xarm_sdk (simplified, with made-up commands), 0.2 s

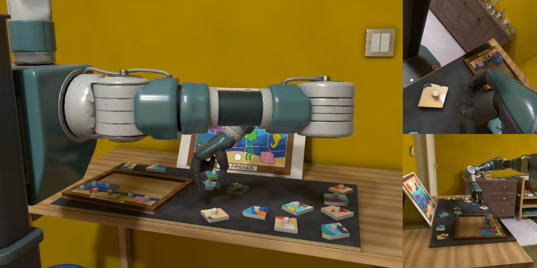R 397 -212 71, 0 0 -100, -30 95 0, 25, tips 15 27 125, 24 67 126, 6 67 125, -10 40 66, -21 39 60. Base. Camera -539 -505 432, 92 31 -23, 31 -95 -2
arm.set_servo_cartesian([396.6, -212.4, 71.5, -179.9, 0.3, -162.3])
arm.set_gripper_position(221)
arm.move_thumb(15.2, 26.9, 124.7)
arm.move_index(24.2, 66.6, 125.6)
arm.move_middle(6.3, 67.0, 125.3)
arm.move_ring(-10.0, 39.8, 66.2)
arm.move_little(-21.2, 38.8, 59.8)
base.move(0.0, 0.0, 0.0)

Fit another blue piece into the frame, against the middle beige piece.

arm.set_servo_cartesian([391.5, -277.7, 70.9, -179.9, -0.5, -159.8])
arm.set_gripper_position(225)
arm.move_thumb(15.4, 27.0, 124.8)
arm.move_index(24.2, 66.7, 125.6)
arm.move_middle(6.3, 67.1, 125.3)
arm.move_ring(-10.0, 39.7, 65.7)
arm.move_little(-21.0, 38.7, 59.9)
base.move(-0.1, 0.1, 0.0)
